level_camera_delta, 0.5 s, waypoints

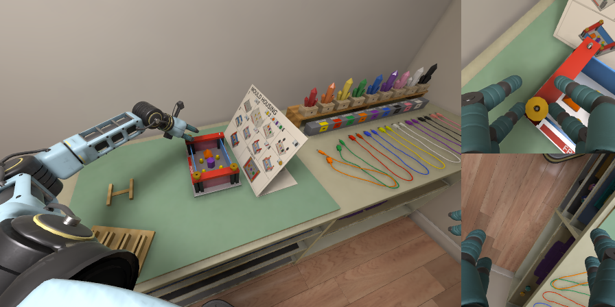R 473 329 104, 0 100 0, -76 0 65, 112, tips 19 -66 131, 19 66 131, -19 66 131, -19 -66 131. L -170 471 588, 35 75 56, 84 0 -54, 35, tips 19 25 131, 19 -26 132, -19 -22 133, -19 19 132. Base. Head 27 45. Camera 603, 0 71 71, 100 0 0

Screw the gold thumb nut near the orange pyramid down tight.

R500500500i500500500m500500500r500500500 L500501500500500500506t500503500i500497500m500491499r500509499 B500500500
